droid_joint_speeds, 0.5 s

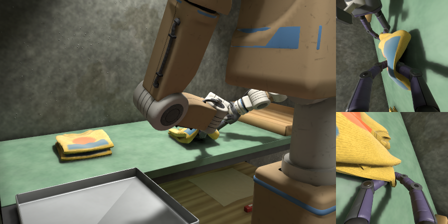R joints 44 26 -86 66 3 -10 103, 547 -116 834, 68 49 -54, 72 -30 63, 1, tips 0 -8 147, 0 9 148. L joints 26 12 -82 86 32 -40 36, 443 -8 867, 78 -38 -50, -47 18 -86, 2, tips 0 6 147, 0 -12 147. Torso joints 591. Base. Camera -389 614 1175, 84 -49 -24, -51 -86 1

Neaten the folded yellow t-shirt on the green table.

[0.00, 0.00, 0.00, 0.00, 0.00, 0.00, 0.00, 0.81, 0.000, -0.058, 0.011, 0.000, 0.066, 0.016, 0.00, 0.00, 0.00, 0.00, 0.00, 0.00, 0.00, 1.00, 0.000, 0.000, 0.000, 0.000, 0.000, 0.000, 0.000, 0.000, 0.000, 0.000]
